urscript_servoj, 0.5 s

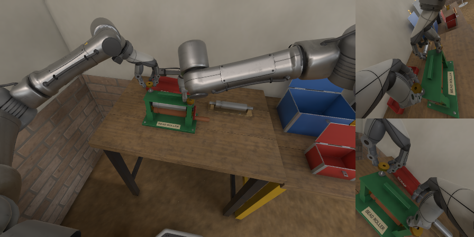R joints 95 33 -91 110 54 -72 97, 637 74 166, 0 0 -100, 99 17 0, 47, tips 13 18 134, 25 81 135, 7 81 135, -11 44 71. L joints 52 57 -34 110 80 -74 0, 658 221 184, 0 0 -100, -59 80 0, 24, tips 15 -29 134, 25 -69 135, 7 -69 136, -11 -64 132. Torso joints 674. Base. Head 9 47. Camera 135 15 571, 66 11 -74, 16 -99 0
servoj([1.6501, 0.5767, -1.5834, 1.9135, 0.9392, -1.2591, 1.6901]) # right
rq_move(141) # right
set_thumb([0.013, 0.018, 0.134]) # right
set_index([0.025, 0.081, 0.135]) # right
set_middle([0.007, 0.081, 0.135]) # right
set_ring([-0.011, 0.044, 0.071]) # right
servoj([0.8993, 1.0020, -0.5873, 1.9173, 1.3985, -1.2894, 0.0076]) # left
rq_move(195) # left
set_thumb([0.015, -0.029, 0.134]) # left
set_index([0.025, -0.069, 0.135]) # left
set_middle([0.007, -0.069, 0.136]) # left
set_ring([-0.011, -0.064, 0.132]) # left
set_torso([0.674])
set_base([0.000, 0.000, 0.0000])
set_head([0.1636, 0.8282])

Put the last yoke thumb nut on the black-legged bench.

servoj([1.6534, 0.6027, -1.5972, 1.9719, 0.9259, -1.2675, 1.7254]) # right
rq_move(144) # right
set_thumb([0.014, 0.020, 0.134]) # right
set_index([0.025, 0.081, 0.136]) # right
servoj([0.8978, 1.0007, -0.5885, 1.9156, 1.3969, -1.2877, 0.0059]) # left
rq_move(232) # left
set_thumb([0.014, -0.041, 0.131]) # left
set_index([0.024, -0.061, 0.133]) # left
set_middle([0.006, -0.065, 0.134]) # left
set_torso([0.675])
set_base([0.000, 0.000, 0.0002])
